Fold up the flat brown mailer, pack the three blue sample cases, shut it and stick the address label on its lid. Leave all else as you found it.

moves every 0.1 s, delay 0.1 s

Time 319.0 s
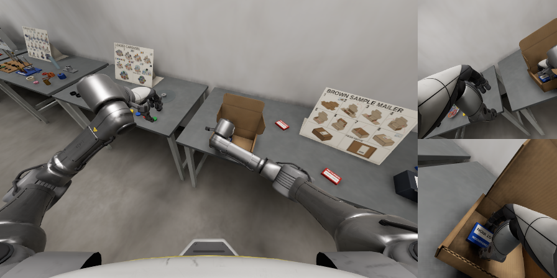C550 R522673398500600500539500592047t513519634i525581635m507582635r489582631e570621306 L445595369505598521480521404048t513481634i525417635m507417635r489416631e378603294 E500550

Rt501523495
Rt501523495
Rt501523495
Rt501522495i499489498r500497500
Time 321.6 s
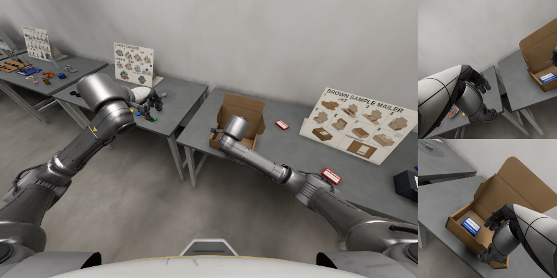C550 R528645373500600502520498598061t512512634i525589635m507589635r489590631e590622296 L445595369505598520480521404048t513481634i525417635m507417635r489416631e379603294 E500550

R545492445498476500500e569484451
R544492445499476500500e568474448
R533494458499482500500
R516497478499491500500
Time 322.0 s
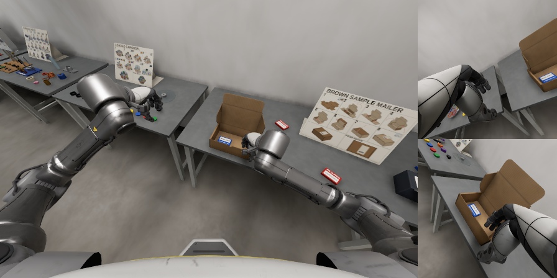C550 R545642351500600501487499599061t512512634i525589635m507589635r489590631e618617276 L445595369505598520480521404048t513481634i525417635m507417635r489416631e378603294 E500550

R503499494
hold
hold
hold
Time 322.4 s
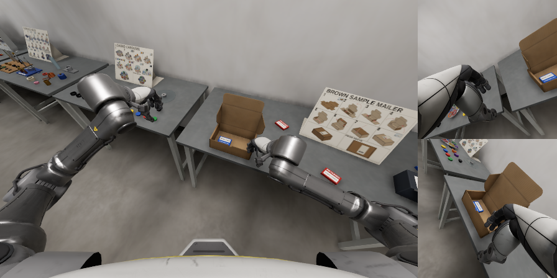C550 R549641346500600500479500598061t512512634i525589635m507589635r489590631e624613270 L445595369505598520480521404048t513481634i525417635m507417635r489416631e378603294 E500550

hold
R501499497
hold
hold
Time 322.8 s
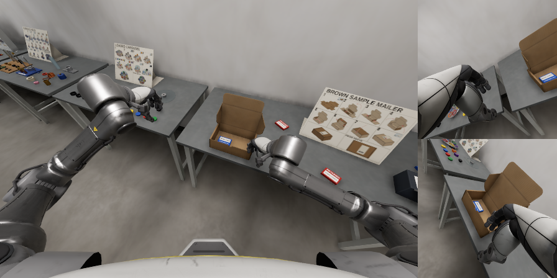C550 R549641346500600500479500598061t512512634i525589635m507589635r489590631e624613270 L445595369505598521480521404048t513481634i525417635m507417635r489416631e378603294 E500550

hold
B501498499
B503493495
B506486489
